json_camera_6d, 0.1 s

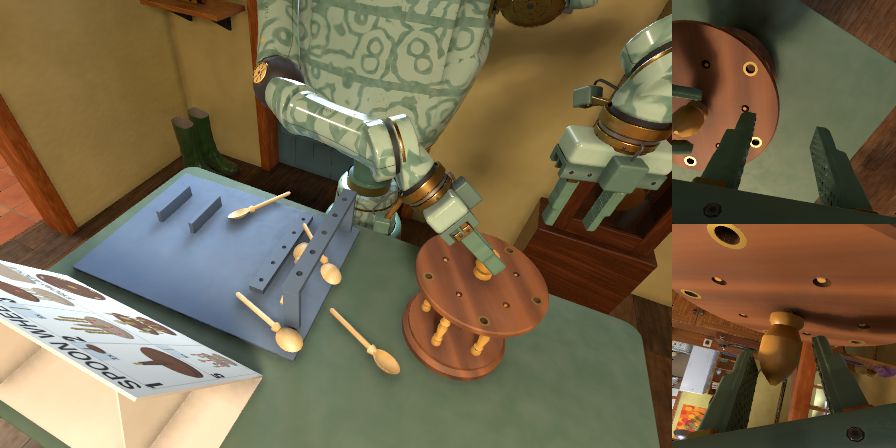R 215 45 530, 70 69 19, 9 -35 93, 44. L 320 -9 509, -6 72 69, 99 15 -7, 44. Camera 581, 6 -72 -69
{"right": {"position": [0.215, 0.045, 0.530], "rotation": [-0.711, 0.631, 0.310, 0.092, -0.354, 0.931], "gripper": 0.044}, "left": {"position": [0.320, -0.009, 0.509], "rotation": [0.152, -0.674, 0.723, 0.987, 0.146, -0.070], "gripper": 0.044}}

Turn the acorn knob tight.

{"right": {"position": [0.201, 0.031, 0.526], "rotation": [-0.712, 0.634, 0.302, 0.086, -0.348, 0.933], "gripper": 0.044}, "left": {"position": [0.318, -0.009, 0.509], "rotation": [0.134, -0.672, 0.729, 0.989, 0.132, -0.061], "gripper": 0.044}}
